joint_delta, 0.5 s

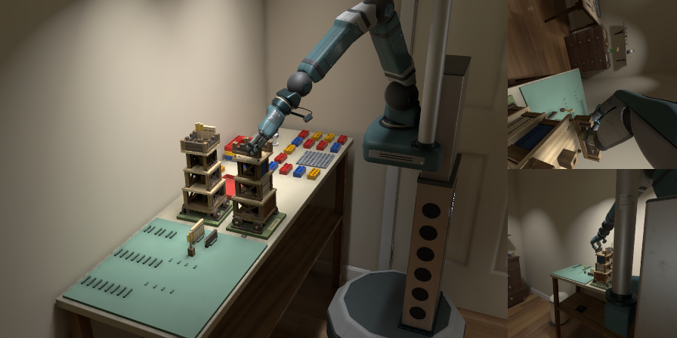R joints -58 18 109 2 -51, 392 509 290, 60 8 -80, -11 99 1, 3, tips 16 37 124, 21 56 126, 4 54 125. Torso joints 677. Base. Camera -245 1809 931, 40 -81 -44, -90 -43 -3

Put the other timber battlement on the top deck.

R500511511469504497t500510497i499493498m500497498 B500500500
